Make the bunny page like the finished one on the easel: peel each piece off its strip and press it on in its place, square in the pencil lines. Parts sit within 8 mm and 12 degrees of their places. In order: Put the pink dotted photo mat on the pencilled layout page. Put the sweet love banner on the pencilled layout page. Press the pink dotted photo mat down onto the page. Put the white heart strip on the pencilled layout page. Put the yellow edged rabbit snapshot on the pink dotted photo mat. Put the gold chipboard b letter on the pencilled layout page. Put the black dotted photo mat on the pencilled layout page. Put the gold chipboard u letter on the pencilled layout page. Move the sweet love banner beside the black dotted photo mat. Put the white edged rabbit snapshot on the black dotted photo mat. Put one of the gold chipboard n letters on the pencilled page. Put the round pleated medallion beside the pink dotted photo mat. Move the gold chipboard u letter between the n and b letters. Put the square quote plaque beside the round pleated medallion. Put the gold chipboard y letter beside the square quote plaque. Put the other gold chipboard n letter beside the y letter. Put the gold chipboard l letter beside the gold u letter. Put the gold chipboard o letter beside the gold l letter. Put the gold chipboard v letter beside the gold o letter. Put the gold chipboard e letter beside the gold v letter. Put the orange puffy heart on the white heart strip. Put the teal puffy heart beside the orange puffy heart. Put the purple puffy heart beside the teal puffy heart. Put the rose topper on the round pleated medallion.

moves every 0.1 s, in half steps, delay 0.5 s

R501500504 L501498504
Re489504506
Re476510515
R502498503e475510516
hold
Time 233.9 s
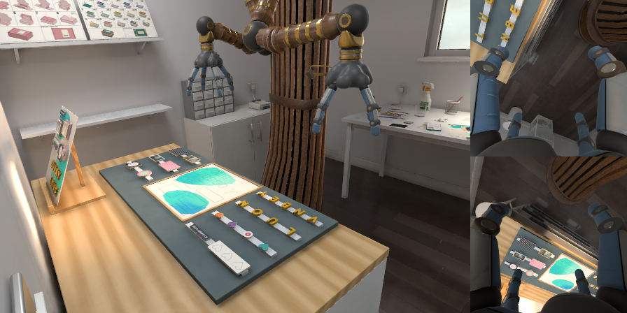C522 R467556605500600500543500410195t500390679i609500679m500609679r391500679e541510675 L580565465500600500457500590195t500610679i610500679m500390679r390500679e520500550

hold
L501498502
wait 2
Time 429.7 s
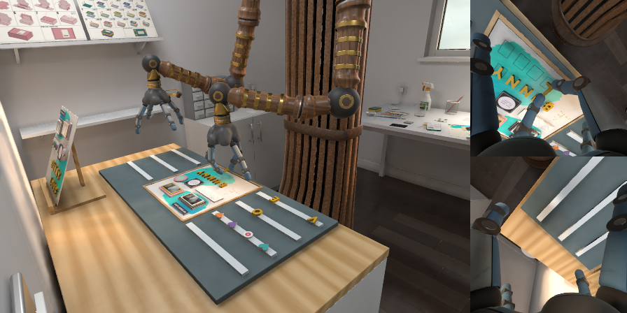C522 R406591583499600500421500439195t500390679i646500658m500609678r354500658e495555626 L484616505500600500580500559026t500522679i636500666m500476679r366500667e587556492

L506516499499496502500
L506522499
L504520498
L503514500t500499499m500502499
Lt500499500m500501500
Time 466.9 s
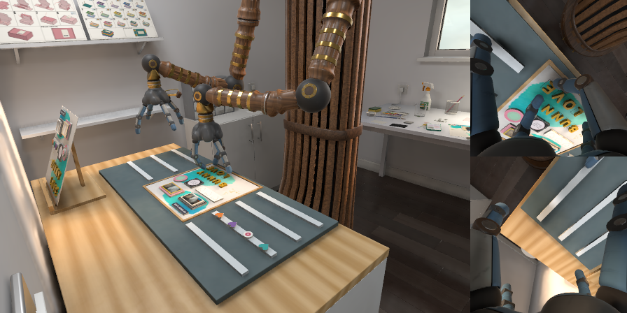C522 R406591583499600500421500439195t500390679i646500658m500609678r354500658e495555626 L466618527497600497578504563036t500526679i635500666m500470680r364500666e560547480

L503508500r499500499
Lt500501501r495500496
Lr495500496
Lr498500498
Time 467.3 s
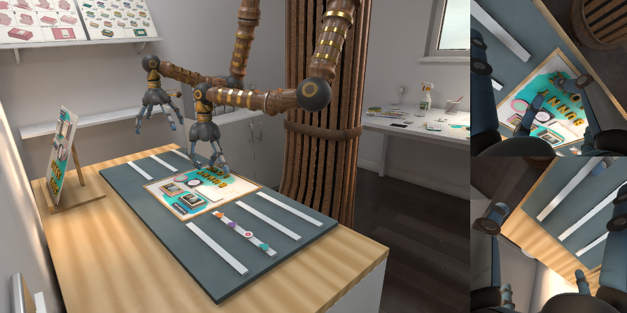C522 R406591583499600500421500439195t500390679i646500658m500609678r354500658e495555626 L462619523492599493578510562035t500527679i644500660m500472679r355500658e559546479

L501502498t500503502
L501488496r499500499
L504472488m500501500r498500498
L511460463500500500500t500499500r496500497
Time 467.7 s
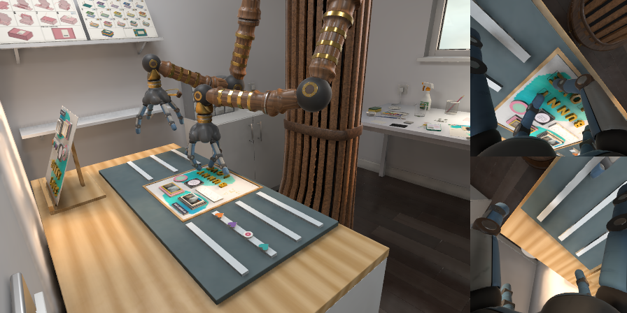C522 R406591583499600500421499439195t500390679i646500658m500609678r354500658e495555626 L462619523493600494578509562032t500525677i645500658m500473679r354500658e559546479

L518460433502500497500e519492462
L523472411505500494500r498500498e525488454
L525486401505502494500e530488455
L525494401505502494500e532488459
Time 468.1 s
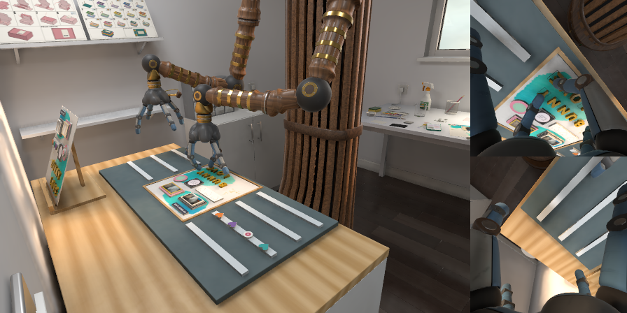C522 R406591583500600500421500439195t500390679i646500658m500609678r354500658e495555626 L462617522492600494578510562035t500528679i645500658m500473679r356500660e560546478

L524498400505500494500e528486461
L524498400503500492500e525484461
L525498401502502494500e522484461
L525498401e524484463
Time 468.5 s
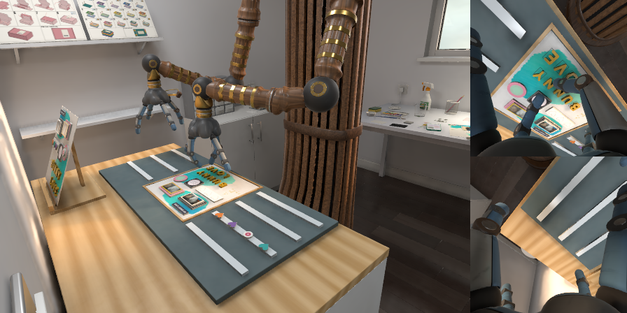C522 R406591583499600500421499439195t500390679i646500658m500609678r354500658e495555626 L465611507495600496578507562033t500526679i645500658m500474679r354500657e567544469

L525500398501500498500e527484465
L525500401e526484467
L525498401e523482467
L525500401e520480467
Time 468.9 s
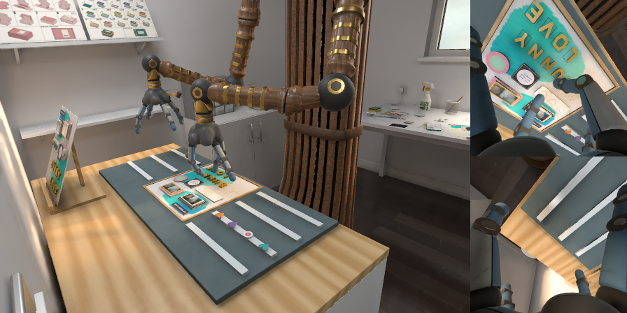C522 R406591583499600500421500439195t500390679i646500658m500609678r354500658e495555626 L471610483499600500579501561032t500526679i645500658m500474679r354500657e574542461

L524502400e519480469
L523506407e515482471
L523510414e511482476
L517516438
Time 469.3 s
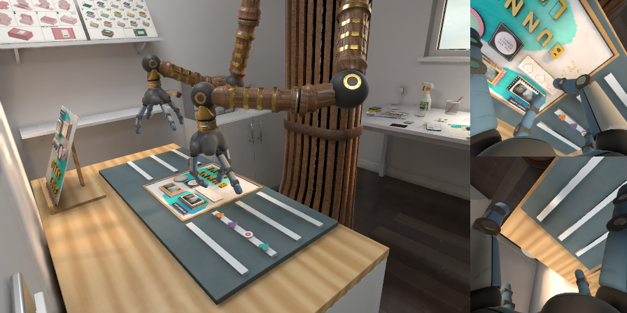C522 R406591583499600500421500439195t500390679i646500658m500609678r354500658e495555626 L475611464500600501579500561032t500526679i645500658m500474679r354500657e580538454

L512520461
L506516482
L502508494
hold
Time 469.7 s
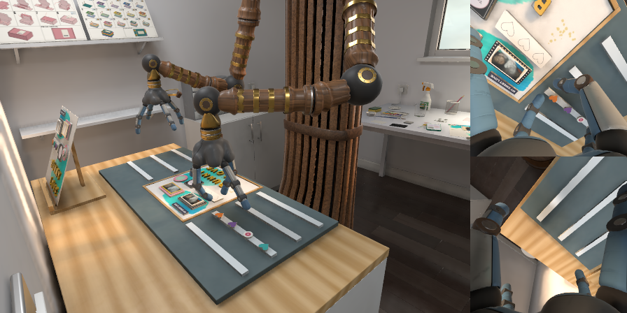C522 R406591583499600500421500439195t500390679i646500658m500609678r354500658e495555626 L481612440500600501579499561032t500526679i645500658m500474679r354500657e585534448

hold
hold
hold
hold
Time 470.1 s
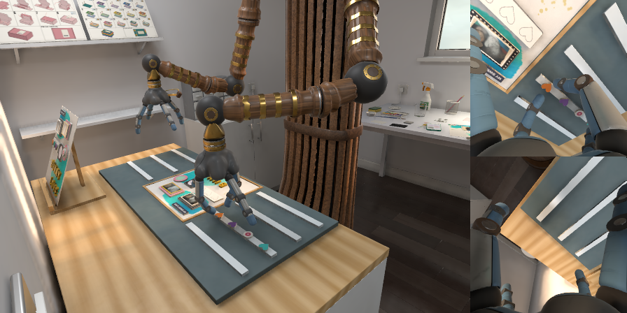C522 R406591583499600500421500439195t500390679i646500658m500609678r354500658e495555626 L482616435500600501579499561032t500526679i645500658m500474679r354500657e585534447

hold
hold
L502500504
hold
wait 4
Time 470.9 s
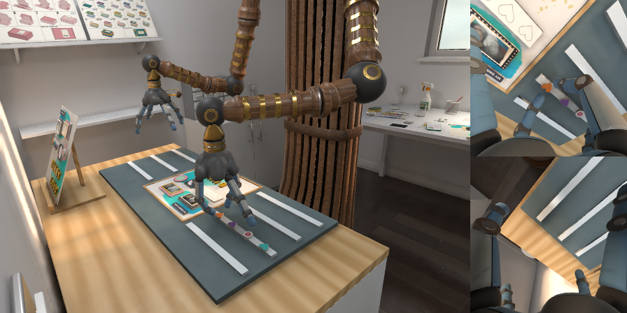C522 R406591583499600500421500439195t500390679i646500658m500609678r354500658e495555626 L482616435500600500579500561032t500526679i645500658m500474679r354500657e585534448

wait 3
L501510498
L502522497
L501524498
L502518501
hold
L503502502
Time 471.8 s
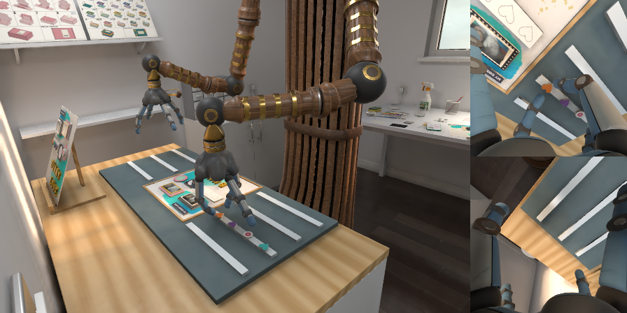C522 R406591583499600500421500439195t500390679i646500658m500609678r354500658e495555626 L482617435500600500579500561032t500526679i645500658m500474679r354500657e585534448

Lt500497500m500503500
Lt500491500m500509500
Lt500488500m500512500
Lt500497499m500503499
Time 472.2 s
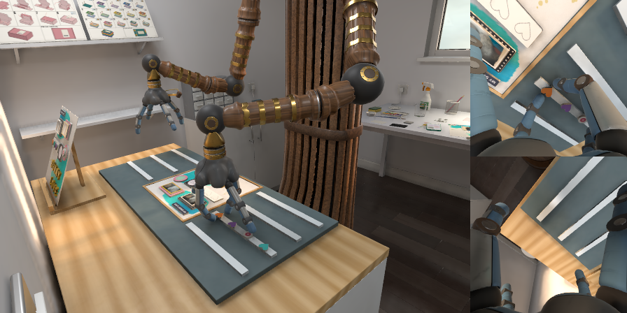C522 R406591583499600500421500439195t500390679i646500658m500609678r354500658e495555626 L482621435500600500579500561032t500526679i645500658m500474679r354500657e584535449

Lt500499498i496500503m500504497r504500504
Li493500506r507500506
L502498501t500495499i493500506m500507498
L502492501t500495499i494500505
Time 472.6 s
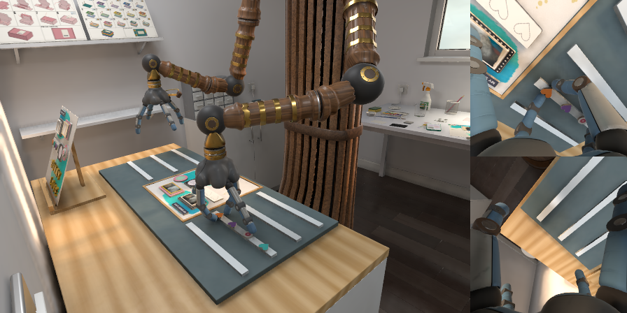C522 R406591583499600500421500439195t500390679i646500658m500609678r354500658e495555626 L482621435500600500579500561020t500519680i645500658m500479680r354500657e584535449

L502488501i495500503r504500503
L503482500i497500502m500506497r504500503
L503480500i498500501r504500503
L502480501
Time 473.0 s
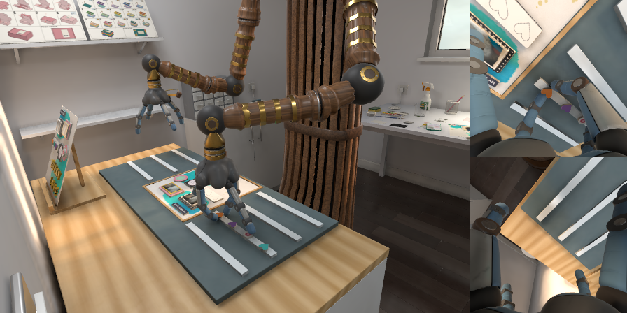C522 R406591583499600500421500439195t500390679i646500658m500609678r354500658e495555626 L482621435500600500579500561020t500520679i640500663m500480679r360500662e584535449

L502484501e496492489
L502490501
hold
hold
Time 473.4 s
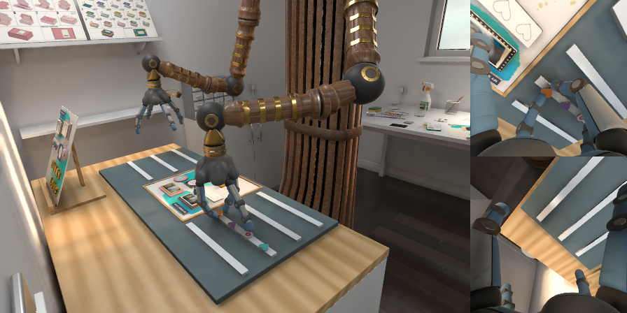C522 R406591583499600500421500439195t500390679i646500658m500609678r354500658e495555626 L482618434500600500579500561019t500519679i635500666m500480680r364500665e585535448

hold
L501488508
L499480522
L494482548
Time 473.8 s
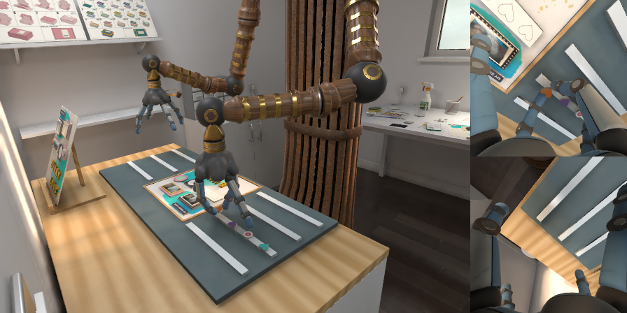C522 R406591583499600500421500439195t500390679i646500658m500609678r354500658e495555626 L482616435500600500579500561019t500519679i634500666m500480680r365500666e585534447

L490492573
L486498585e483514522
L487500583e481512521
L489504577500502500500e481512521
L490510573500502500500
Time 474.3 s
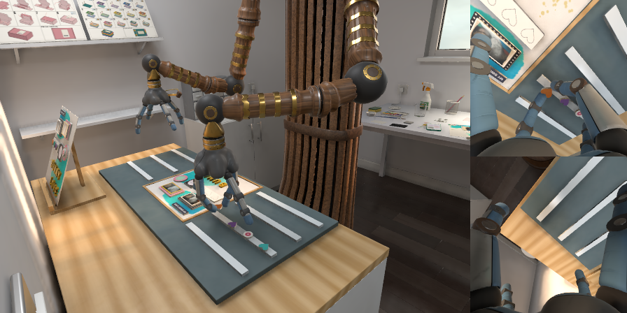C522 R406591583499600500421500439195t500390679i646500658m500609678r354500658e495555626 L481614438500600500579500561019t500519679i634500666m500480680r365500666e585535448

L493512545
L497512523
L501508508
hold
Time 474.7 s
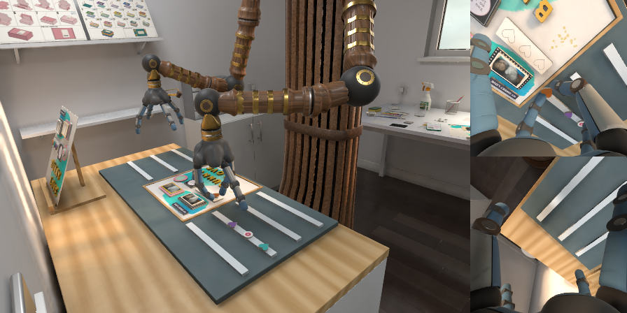C522 R406591583499600500421500439195t500390679i646500658m500609678r354500658e495555626 L478613455500600500579500561019t500519679i634500666m500480680r365500666e582538454

hold
hold
L503508500
L504516501
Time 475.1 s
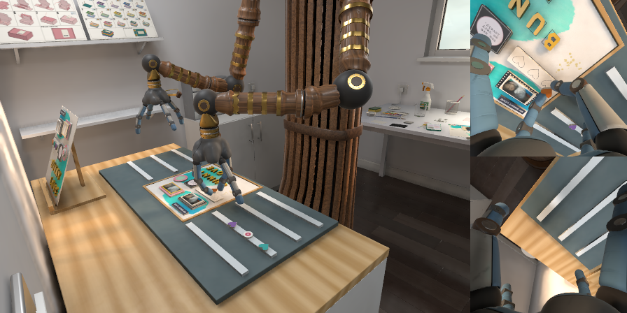C522 R406591583499600500421500439195t500390679i646500658m500609678r354500658e495555626 L476616464500600500580500561019t500519679i634500666m500480680r365500666e580540457

L503518502
L502512501t500497498m500504498r501500501
L502506501t500499499m500502499r501500500
Lt500501500m500499500r500500499
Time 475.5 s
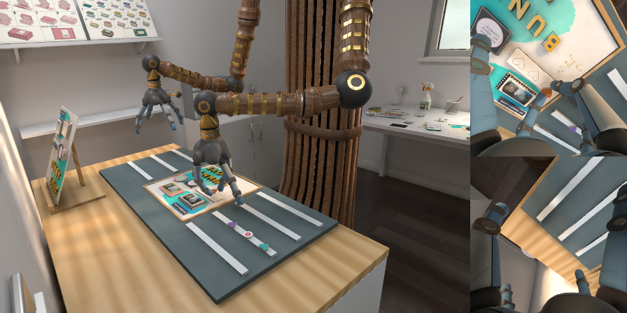C522 R406591583499600500421500439195t500390679i646500658m500609678r354500658e495555626 L476617464500600500580500561019t500519679i634500666m500480680r365500666e580540457

Lt500501500m500498500r499500499
Lt500502500m500497500
L503500500t500502500m500496501
Lt500504500i502500499m500494501r498500499
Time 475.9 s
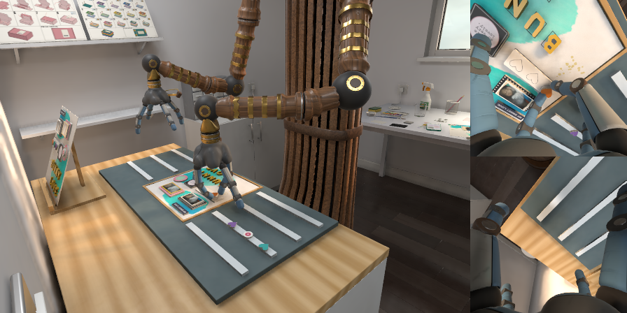C522 R406591583499600500421500439195t500390679i646500658m500609678r354500658e495555626 L476620464500600500580500561019t500519679i634500666m500480680r365500667e580541458

Li507500495m500494500r494500496
Lt500502499i509500494r493500494
Lt500500499i508500494r494500495
L502498501499500502500i505500496m500501500r496500496
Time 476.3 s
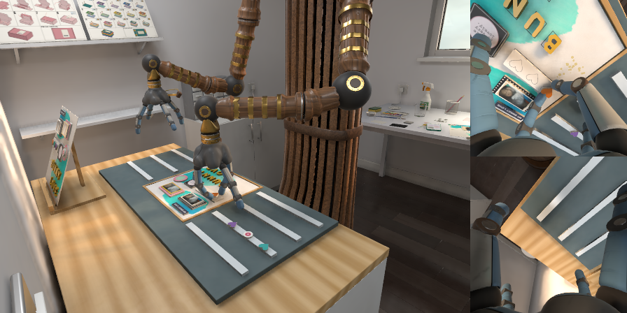C522 R406591583499600500421500439195t500390679i646500658m500609678r354500658e495555626 L477620464500600500580500561023t500521680i634500666m500479679r364500666e580541458

L502486501498500503500i502500498m500502500
L501476498495500506500i501500499
L489482489491500511500i502500498r497500497
L477494480490500513500m500501500e499494492
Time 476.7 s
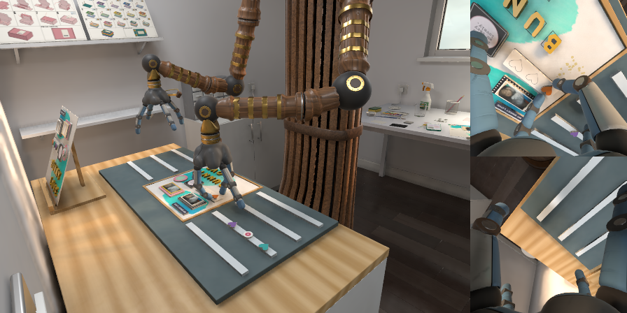C522 R406591583499600500421500439195t500390679i646500658m500609678r354500658e495555626 L477620464500600500580500561031t500525679i642500661m500474679r359500662e580541458

L481500483494500508500r497500497
L490504490r497500497
L497510498r497500497
L500512500r497500497
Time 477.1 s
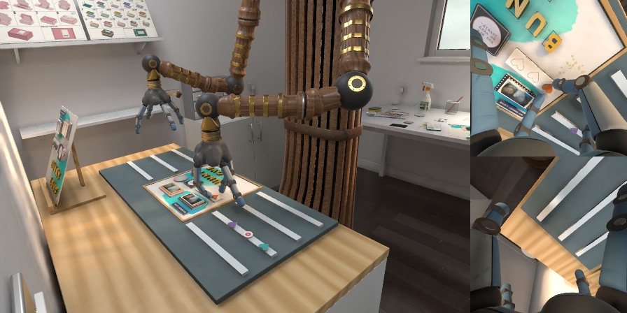C522 R406591583499600500421500439195t500390679i646500658m500609678r354500658e495555626 L475617463495600496579506560029t500524679i643500660m500475679r359500662e583541458

Lr497500497
Lt500501501
Lr495500496
Lt500502502
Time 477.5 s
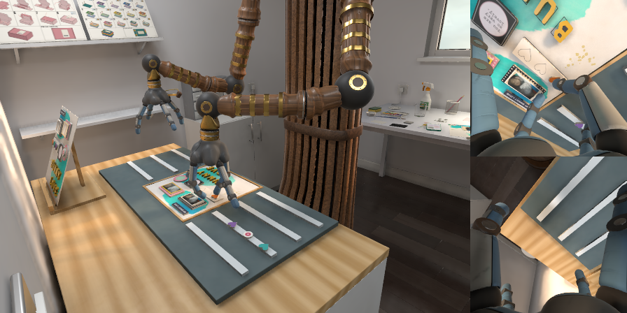C522 R406591583499600500421500439195t500390679i646500658m500609678r354500658e495555626 L472618460492599493579510560029t500524679i644500660m500476679r361500663e581540457

L501502498t500503502
L502488497r495500496
L507474490t500505502m500498500r496500496
L523464467500500500500t500502500
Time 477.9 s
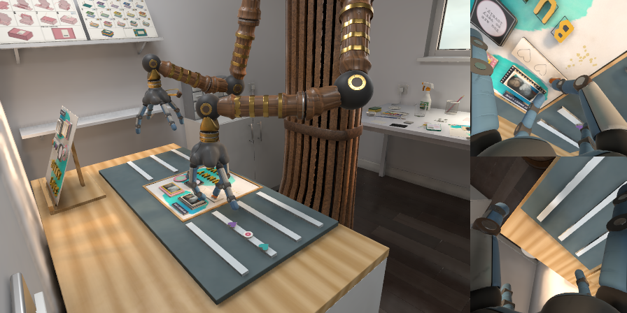C522 R406591583499600500421499439195t500390679i646500658m500609678r354500658e495555626 L472619461492600494579510560027t500523678i644500660m500476679r363500665e581540457

L539464442502500497500r496500496e527484471
L550474425506498495500t500499499e531480466
L552486419506498495500e530480468
L550496418505500494500e527480471
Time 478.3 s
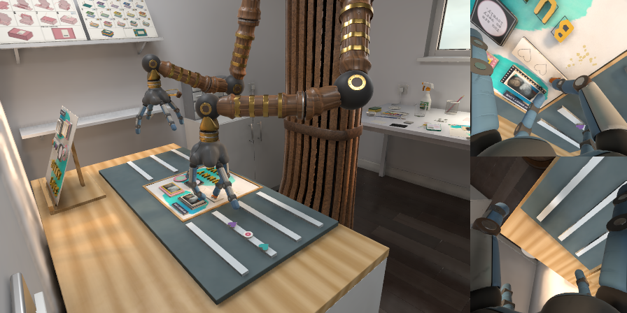C522 R406591583499600500421500439195t500390679i646500658m500609678r354500658e495555626 L472617460492599494579510560030t500525679i644500660m500476679r357500661e582540456

L550498418503500492500e523480473
L552498419503500492500e522480474
L551498421504500495500e521480476
L551498421e524480478
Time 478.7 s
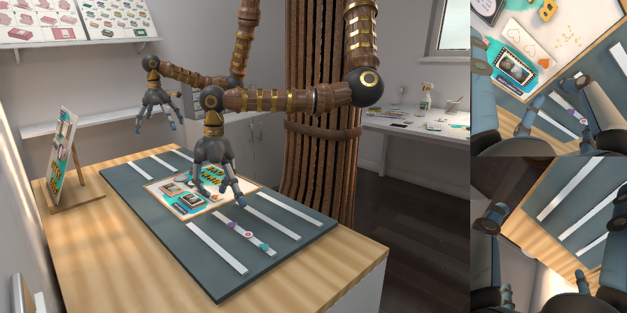C522 R406591583499600500421499439195t500390679i646500658m500609678r354500658e495555626 L482611445495600497579506561032t500526679i644500660m500474679r358500661e590537450

L551498421e526480479
L552500419e526482479
L554502420e522482481
L551506423e518482483
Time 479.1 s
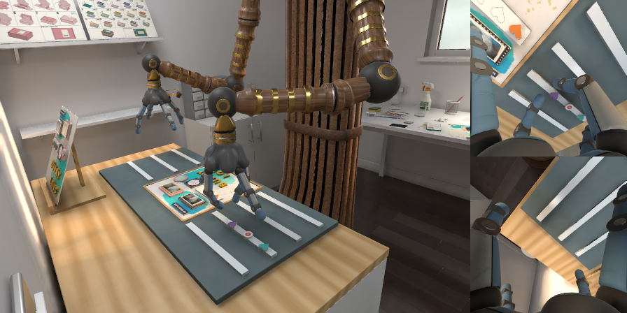C522 R406591583499600500421500439195t500390679i646500658m500609678r354500658e495555626 L493611427499600500579501561032t500526679i644500660m500474679r358500661e596533445

L546510427e512484484
L536516447
L523518467
L511514486
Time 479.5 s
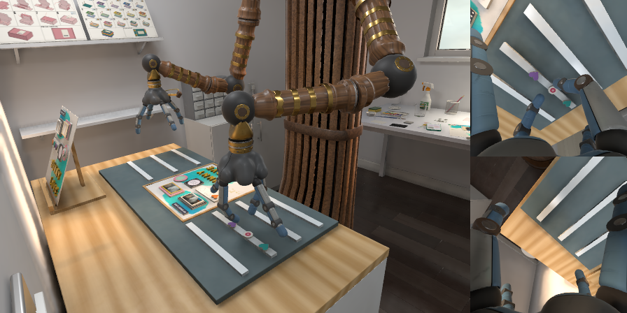C522 R406591583499600500421500439195t500390679i646500658m500609678r354500658e495555626 L502611411499600500579500561032t500526679i644500660m500474679r358500661e603529441

L504508498
L500504503
L500500503
hold
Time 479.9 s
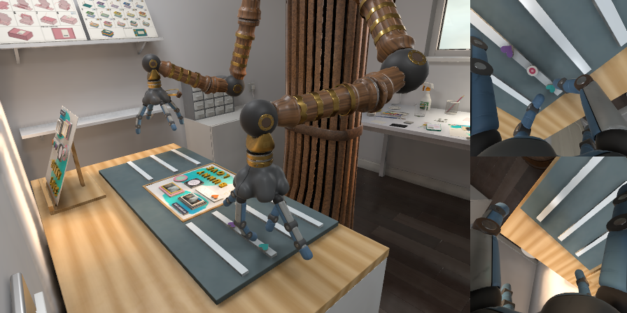C522 R406591583499600500421500439195t500390679i646500658m500609678r354500658e495555626 L511614397499600500579500561032t500526679i644500660m500474679r358500661e606527439

hold
hold
L502510501
L502522501501500498500
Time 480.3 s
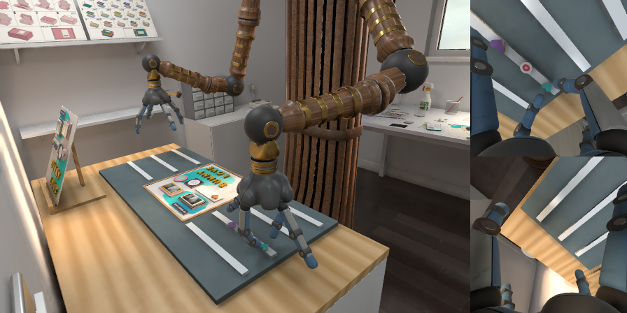C522 R406591583499600500421500439195t500390679i646500658m500609678r354500658e495555626 L512616396499600500579501561032t500526679i644500660m500474679r358500661e605527440

L500524503
L500518503
hold
L503502502
Lt500497500i502500498m500503500r496500497
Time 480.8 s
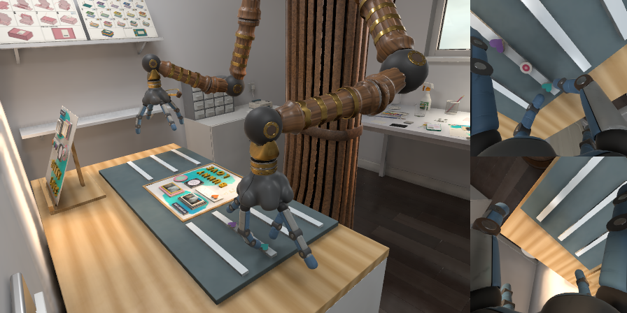C522 R406591583499600500421500439195t500390679i646500658m500609678r354500658e495555626 L512618396500600500579500561032t500526679i644500660m500474679r358500661e604528440

Lt500491500m500509500
Lt500488500m500512500
Lt500495499m500505499
L500498503t500498498i501500499m500504497r503500503
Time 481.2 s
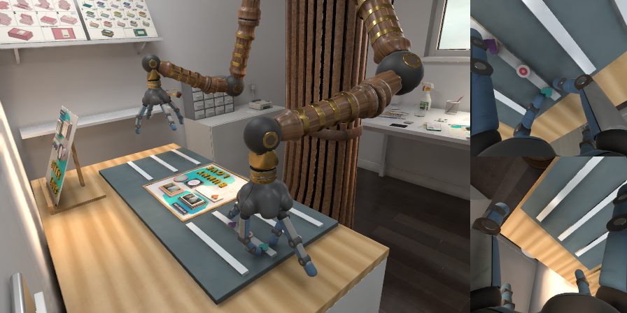C522 R406591583499600500421500439195t500390679i646500658m500609678r354500658e495555626 L512621396500600500579500561032t500526679i644500660m500474679r358500661e604528441

Li499500501r506500505
Li498500501
L502492501i498500501
L502486501i499500501m500503499r504500503
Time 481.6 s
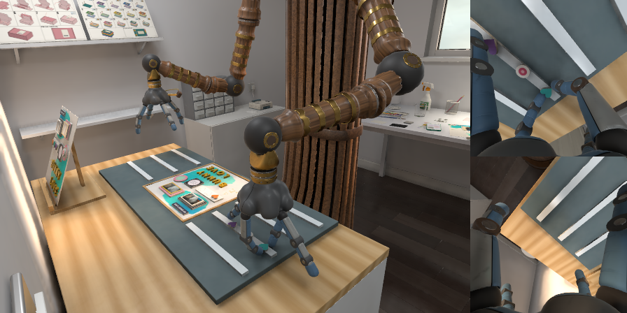C522 R406591583499600500421500439195t500390679i646500658m500609678r354500658e495555626 L512621396500600500579500561019t500519680i643500660m500480680r354500658e604528441

L502482501i495500504r505500504
L500480503
L500480503i498500501r503500502
L502482501i499500500e500490490
